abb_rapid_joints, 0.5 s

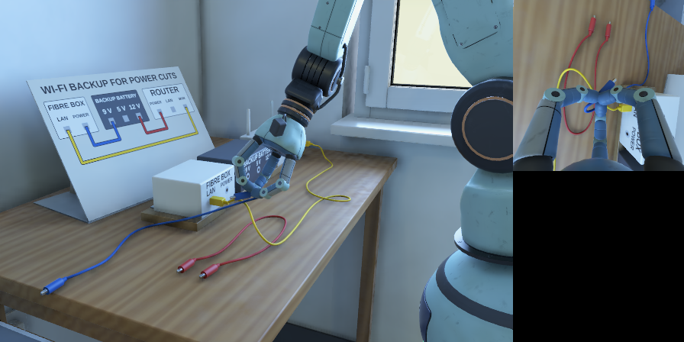R joints 23 10 136 68 42 -65, 347 -9 862, 30 48 -83, 93 -34 14, 0, tips 0 -7 133, 6 4 129, -7 8 134. Torso joints 185. Base. Camera 3 685 1144, 41 -86 -29, -90 -43 0
MoveAbsJ [23.5,9.7,136.4,68.5,41.5,-65.3], vmax, fine, tool0;
g_MoveTo 0.3;
Set_thumb [0.0,-6.5,133.0];
Set_index [5.8,4.4,129.3];
Set_middle [-6.8,8.3,133.9];
Set_torso [185.2];
Set_base [0.0,0.0,0.0];

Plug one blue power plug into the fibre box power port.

MoveAbsJ [31.1,9.0,141.1,85.2,36.1,-62.5], vmax, fine, tool0;
g_MoveTo 9.0;
Set_thumb [0.0,10.0,119.5];
Set_index [-8.7,-5.1,115.3];
Set_middle [14.1,-8.2,111.4];
